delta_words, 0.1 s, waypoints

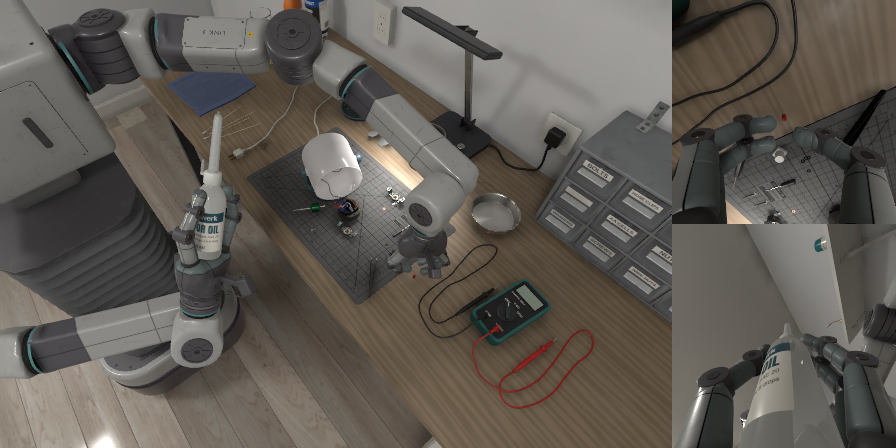R -186 426 342, 22 -82 53, 31 57 76, 26, tips 0 -19 145, 12 25 145, -12 23 147. L 143 775 411, 0 100 0, -99 0 -13, 15, tips 0 17 129, 12 -15 131, -12 -15 130. Camera 801, -3 82 57, 100 3 0

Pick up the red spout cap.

R away 1 tipnear 1 close 14t500515494i500496499m500484496 L up 1 tipnear 1 cw 1 close 1t500500499i500500500m500500500
